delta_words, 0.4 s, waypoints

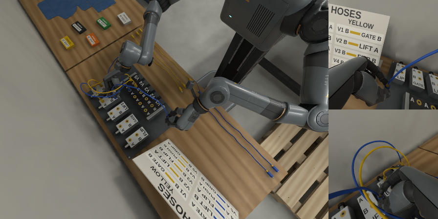R -264 639 306, 0 73 -69, -94 23 24, 0, tips 14 37 123, 25 58 124, 6 45 64, -14 43 57. L -4 604 179, -60 74 30, 28 -16 95, 0, tips 18 -37 123, 25 -59 124, 6 -45 64, -14 -43 57. Base. Camera 754, -4 94 34, 100 5 0

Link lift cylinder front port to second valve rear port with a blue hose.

R right 1 down 20 near 14 tipaway 0t504514495i499487494m500500500r500499499 L away 1t505481493i498519492m500500500r500500500 B500500500
